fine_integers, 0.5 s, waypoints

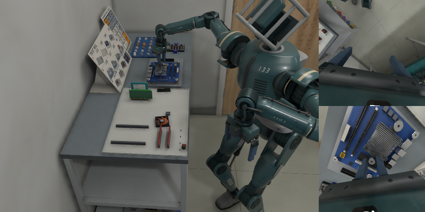R 196 -675 942, 0 0 -100, 98 20 0, 26. L 413 262 1115, 0 0 -100, 0 100 0, 110. Base. Camera 1015 811 1916, -37 -70 -62, -87 50 -4
19578,-67457,94224,19855,24296,47,2593,41305,26250,111454,4,-31415,1,11000,0,0,0

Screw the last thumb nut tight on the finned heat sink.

19576,-67445,94202,14414,27868,-26,1293,41304,26239,111463,0,-31416,1,11000,16,13,0
